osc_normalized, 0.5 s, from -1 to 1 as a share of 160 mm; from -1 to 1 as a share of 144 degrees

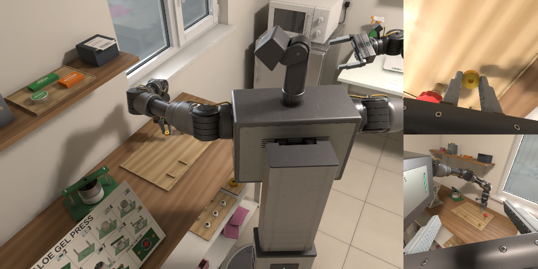R 375 -235 556, -4 99 -15, 92 10 38, 110. L 531 503 64, 0 0 -100, 24 97 0, 29. Base. Camera -723 218 1156, 74 6 -66, 2 -100 -7

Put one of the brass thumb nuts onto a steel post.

[0.000, 0.000, 0.000, 0.000, 0.000, 0.000, -1.00, -0.296, 0.551, 0.213, 0.017, -0.017, 0.167, 0.62, 0.000, 0.000, 0.000]
